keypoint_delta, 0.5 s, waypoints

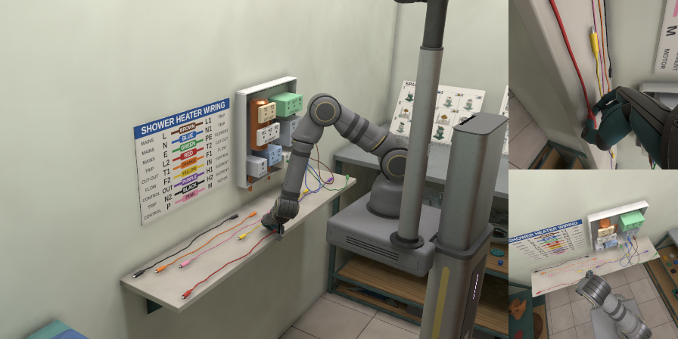R 80 833 1548, 36 81 46, -78 0 62, 2, tips 15 29 90, 16 49 91, 5 38 53. Base. Camera 835, 0 37 93, 100 -1 0

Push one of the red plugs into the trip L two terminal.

R505430534464519491471516485t501504498i500495498m500500500 B500500500
